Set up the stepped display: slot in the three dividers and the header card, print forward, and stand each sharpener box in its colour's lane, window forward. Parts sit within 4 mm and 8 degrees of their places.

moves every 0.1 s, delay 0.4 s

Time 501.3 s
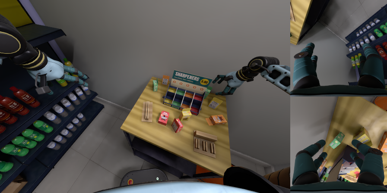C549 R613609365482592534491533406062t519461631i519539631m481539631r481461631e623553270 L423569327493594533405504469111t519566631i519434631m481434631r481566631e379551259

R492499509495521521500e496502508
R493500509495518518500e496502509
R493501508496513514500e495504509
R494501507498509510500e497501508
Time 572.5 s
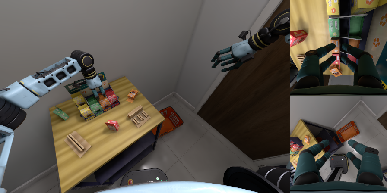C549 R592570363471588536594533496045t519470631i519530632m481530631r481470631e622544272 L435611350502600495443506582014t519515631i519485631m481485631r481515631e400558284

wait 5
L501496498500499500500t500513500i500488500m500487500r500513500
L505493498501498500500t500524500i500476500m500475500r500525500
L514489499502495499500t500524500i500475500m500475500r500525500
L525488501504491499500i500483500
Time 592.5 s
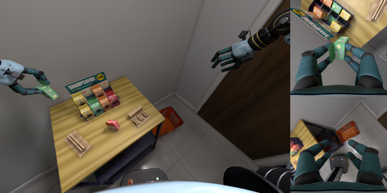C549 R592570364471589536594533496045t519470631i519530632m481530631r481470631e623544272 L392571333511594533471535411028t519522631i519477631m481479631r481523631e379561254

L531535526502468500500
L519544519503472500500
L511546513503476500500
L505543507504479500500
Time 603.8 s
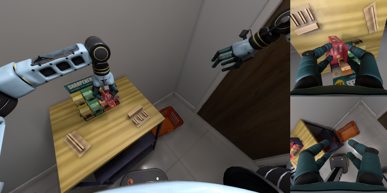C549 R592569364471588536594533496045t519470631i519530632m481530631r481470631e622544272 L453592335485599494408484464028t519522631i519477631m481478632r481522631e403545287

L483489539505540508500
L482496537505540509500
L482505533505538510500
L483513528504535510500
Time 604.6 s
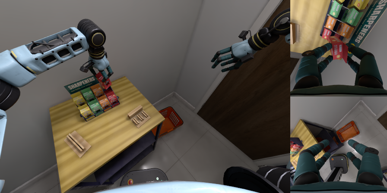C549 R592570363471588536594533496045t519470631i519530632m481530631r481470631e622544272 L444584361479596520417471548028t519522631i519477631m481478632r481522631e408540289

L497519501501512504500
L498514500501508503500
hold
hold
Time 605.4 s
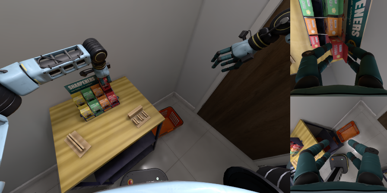C549 R592570363471588536594533496045t519470631i519530632m481530631r481470631e622544271 L440596366477592532445460574028t519522631i519477631m481478632r481522631e405545288

L500505497
L500509497
L500514498
L500518498
L500519499
L499517499
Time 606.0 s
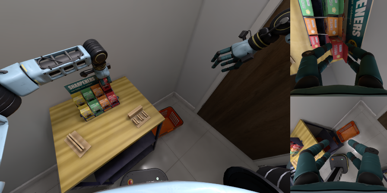C549 R592570363471588536594533496045t519470631i519530632m481530631r481470631e622544272 L440597366477592533446460574028t519522631i519477631m481478632r481522631e405546288

L499514499
L499512499e501503500
L499509499e501500500
L498506499
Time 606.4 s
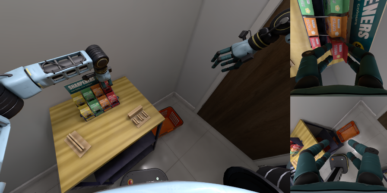C549 R592570363471588536594533496045t519470631i519530632m481530631r481470631e622544272 L441603366477591533446460574028t519522631i519477631m481478632r481522631e405549288

hold
L499501499
hold
hold
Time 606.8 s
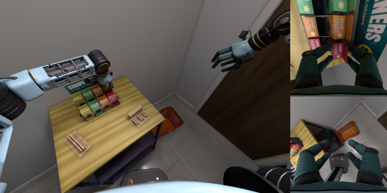C549 R592570363471588536594533496045t519470631i519530632m481530631r481470631e622544272 L440607366477591533446460574028t519522631i519477631m481478632r481522631e405549288

Lt500499500i500502499m500502499r500499500
Lt500501500i500501500m500501500r500501500
Lt500502500i500498500m500498500r500502500
Lt500504500i500495500m500495500r500504500
Lt500508500i500492500m500491500r500508500
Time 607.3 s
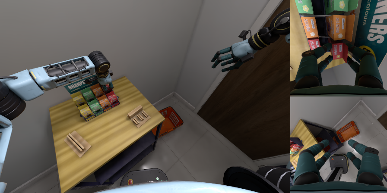C549 R592569363471588536594533496045t519470631i519530632m481530631r481470631e622544272 L440607366477591533446460574028t519522631i519477631m481478631r481522631e405549288

hold
Lm500496500
Lr500502500
L499498499
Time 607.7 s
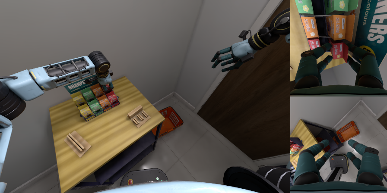C549 R592569363471588536594533496045t519470631i519530632m481530631r481470631e622544272 L440607366477591533446460574035t519525631i519474631m481474632r481525631e405549289

L499496498
L499492497
L499487495
L498480493
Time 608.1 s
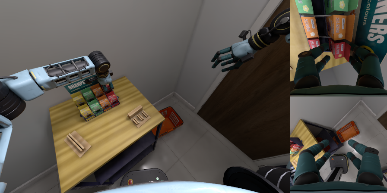C549 R592569363471588536594533496045t519470631i519530632m481530631r481470631e622544272 L440607366477591533446460574045t519531631i519469631m481469632r481531631e405549289

L497471491
L493463487
L487459483501499499500
L476459478501495497500
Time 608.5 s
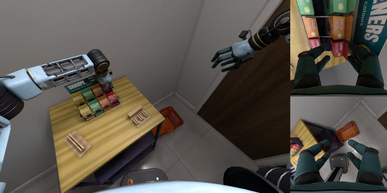C549 R592569363471588536594533496045t519470631i519530632m481530631r481470631e622544272 L440605366477591533446460574045t519531631i519469631m481469632r481531631e404548288

L463462474501491495500
L450467472502485493500
L439473471503481491500
L432478471503477489500e464498455
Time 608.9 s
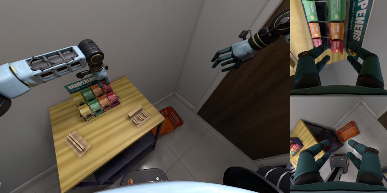C549 R592569363471588536594533496045t519470631i519530632m481530631r481470631e622544271 L438593361477591534446459573045t519531631i519469631m481469632r481531631e401544286

L428483472503475488500
L426486474503475488500
L427490477503476489500
L433495480502479491500
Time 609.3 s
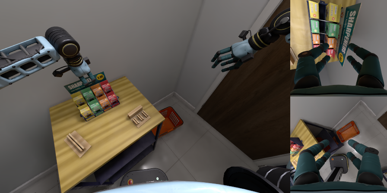C549 R592569364471588536594533496045t519470631i519530632m481530631r481470631e622544272 L420582352480592533429463560045t519531631i519469631m481469632r481531631e387542271

L442499484502483493500
L456502488501489496500
L471503492501494498500
L484503495
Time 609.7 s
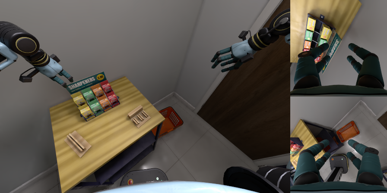C549 R592570364471588536594533496045t519470631i519530632m481530631r481470631e622544272 L399579345483594531413471539045t519531631i519469631m481469632r481531631e381543260

hold
hold
hold
hold
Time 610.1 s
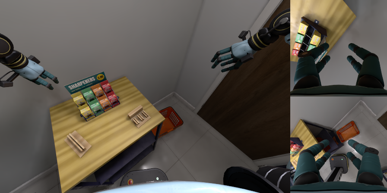C549 R592570364471588536594533496045t519470631i519530632m481530631r481470631e623544272 L385579341485594530407476527045t519531631i519469631m481469632r481531631e377545252

hold
hold
L501500499
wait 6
L500499499500499500500
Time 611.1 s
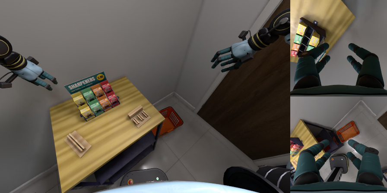C549 R592570364471588536594533496045t519470631i519530632m481530631r481470631e622544272 L384580341484594530407476527045t519531631i519469631m481469632r481531631e377545251

hold
hold
hold
hold
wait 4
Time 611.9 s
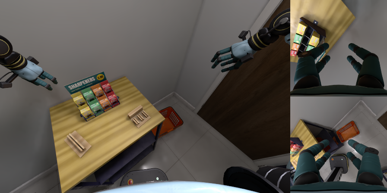C549 R592570364471588536594533496045t519470631i519530632m481530631r481470631e622544272 L384580341484594530407476526045t519531631i519469631m481469632r481531631e377545251

hold
hold
hold
hold
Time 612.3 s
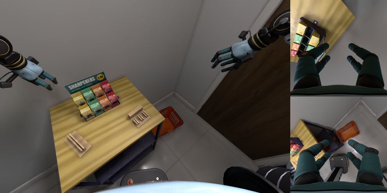C549 R592570364471588536594533496045t519470631i519530632m481530631r481470631e622544272 L384580341484594530407476526045t519531631i519469631m481469632r481531631e377545251

done
